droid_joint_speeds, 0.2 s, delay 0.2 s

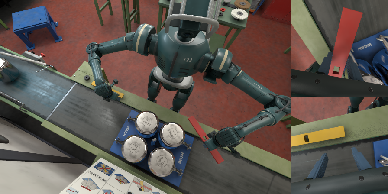R joints 53 63 -59 114 -95 105 46, 351 -296 92, -25 -1 -97, -3 100 0, 62. L joints 93 73 -91 115 92 -92 95, 395 337 168, 0 1 -100, 80 -61 -1, 35. Torso joints 501. Base. Camera 644 71 965, -40 -18 -90, -43 90 1

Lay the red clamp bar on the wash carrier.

[-0.18, 0.86, 0.03, 0.38, -0.09, -0.64, -2.11, 0.44, 0.15, -0.85, -0.13, -0.58, 0.09, 0.04, -1.04, 0.77, -0.020, 0.000, 0.000, 0.00]
